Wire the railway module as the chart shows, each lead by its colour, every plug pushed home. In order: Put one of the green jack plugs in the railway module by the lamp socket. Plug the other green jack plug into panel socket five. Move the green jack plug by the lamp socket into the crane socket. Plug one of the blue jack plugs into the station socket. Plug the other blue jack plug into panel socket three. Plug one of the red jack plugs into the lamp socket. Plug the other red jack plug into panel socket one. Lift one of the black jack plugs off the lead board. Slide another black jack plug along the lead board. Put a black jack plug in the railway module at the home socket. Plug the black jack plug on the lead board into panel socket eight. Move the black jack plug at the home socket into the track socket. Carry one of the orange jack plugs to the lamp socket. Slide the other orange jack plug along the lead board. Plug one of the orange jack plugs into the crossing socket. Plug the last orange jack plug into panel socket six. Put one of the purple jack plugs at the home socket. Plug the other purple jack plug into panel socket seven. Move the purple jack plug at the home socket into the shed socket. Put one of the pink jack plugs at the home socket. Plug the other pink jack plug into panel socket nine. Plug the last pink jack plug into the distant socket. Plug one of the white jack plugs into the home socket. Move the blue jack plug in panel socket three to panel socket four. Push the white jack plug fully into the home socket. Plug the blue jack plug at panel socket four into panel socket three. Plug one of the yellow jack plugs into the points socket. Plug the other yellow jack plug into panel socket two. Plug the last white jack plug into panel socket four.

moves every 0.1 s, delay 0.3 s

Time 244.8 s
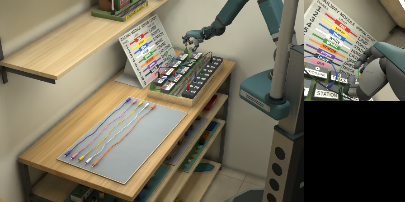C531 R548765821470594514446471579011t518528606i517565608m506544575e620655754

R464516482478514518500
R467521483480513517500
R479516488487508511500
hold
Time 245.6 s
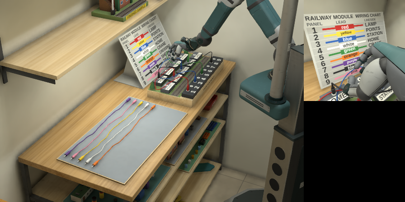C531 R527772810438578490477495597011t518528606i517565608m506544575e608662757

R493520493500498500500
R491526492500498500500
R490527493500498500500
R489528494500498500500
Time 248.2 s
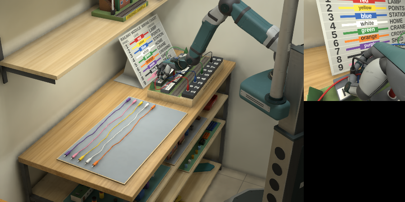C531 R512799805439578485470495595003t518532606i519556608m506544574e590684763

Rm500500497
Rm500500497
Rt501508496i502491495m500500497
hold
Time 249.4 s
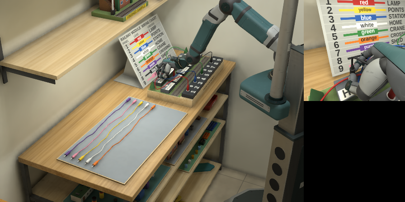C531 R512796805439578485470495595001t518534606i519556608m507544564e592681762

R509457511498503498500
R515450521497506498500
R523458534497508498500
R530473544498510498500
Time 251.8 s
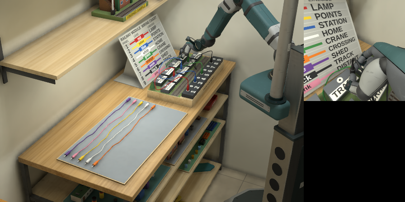C531 R544790850439579502504500600002t518534607i519556608m507545563e609679779

R485505500504498503500
R480507500505497504500
R481507500504497504500
R487506500503498503500
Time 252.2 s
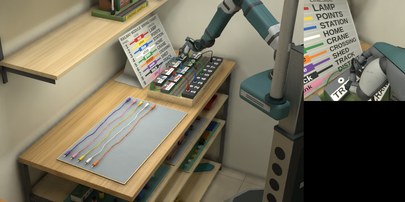C531 R541791850437578503502498600002t518534607i519556608m507545563e607681779

R494508499
R498507500
R500506500
R500504500
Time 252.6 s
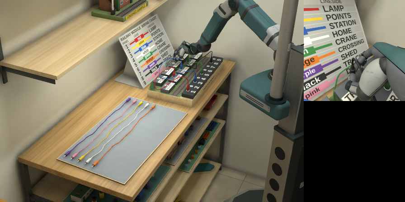C531 R535794850434575505500493600002t518534607i519556608m507545563e604686780

R500504500
hold
hold
hold
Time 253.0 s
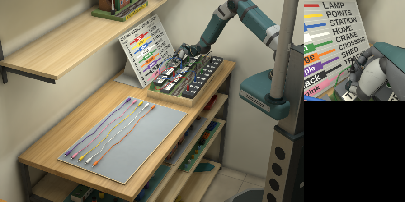C531 R535796850434575505500493600002t518534607i519556608m507545563e603688781

Rt501514493i502487492m500500501
R500501500t502520488i503481487
R500503500i504481487
R500505500i504481486m500500499
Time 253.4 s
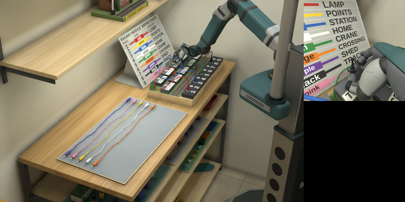C531 R535797850434575505500493600001t517534607i519556608m507545563e603688781

R500507499t503521487
R500508499
R500508498
R500507497
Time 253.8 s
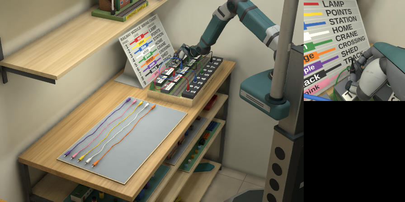C531 R535798850434575505500493600001t518534607i519556609m507545563e603689781

R499508497
R498508498
R498508500
R499509501
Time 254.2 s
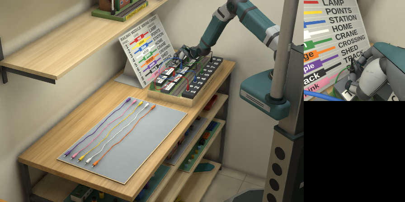C531 R535798850434575505500493600001t518534607i519556608m507545563e603690781

R500509500
R501509500
R501509499
R501510498
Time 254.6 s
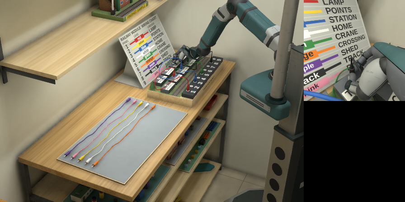C531 R535799850434575505500493600001t519534606i519556608m507545563e603690782

R500510497
R499510497
R498509498
hold
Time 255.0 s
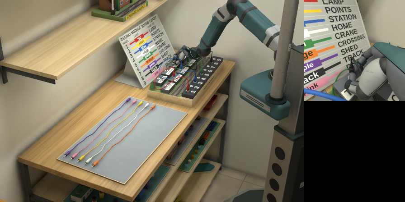C531 R535800850434575506500493600001t519535606i519556608m507545563e603691782

R499504499
R499502500
R499502500500500500500
hold
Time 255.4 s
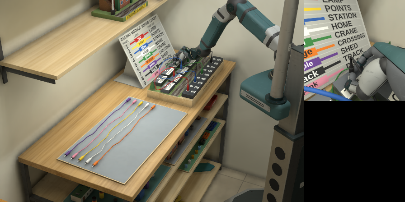C531 R535800850434575505500493600001t519535606i518556608m507545563e602691782

hold
R499501499t501518489i504483488m500500501
Rt500509495i502492494m500499505
Rt499498499i500504498m500499509
R499499499t498494501i499509499m500501508
R503493500t498492502i498509500m500500503
R509487500500501500500t499495501m500500502
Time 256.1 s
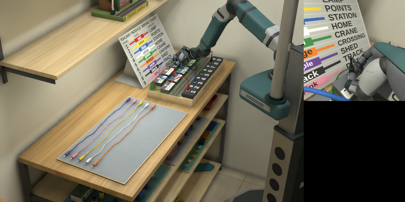C531 R535800850434575505500493600000t519535606i519557608m507544566e602691782

R513482500500502500500i500502500
R516477500500502500500m500499503
R521468500500503500500t500501499i500499500
R524460499500503500500
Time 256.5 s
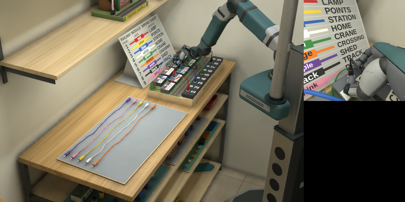C531 R537797850435575506501493600012t517528607i517566608m507544572e605686781

R521453492500501499500
R514451483500498496500
R497457467501492493500
R481466453501486490500
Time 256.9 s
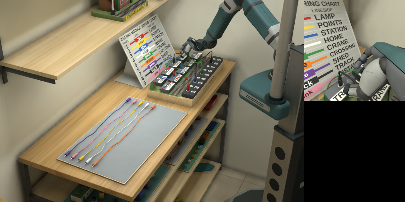C531 R546782849435575509505493600010t517529606i517565608m507543574e613672775

R472479444502481488500
R469489440502479487500
R467495437503478487500
R467498436503477488500
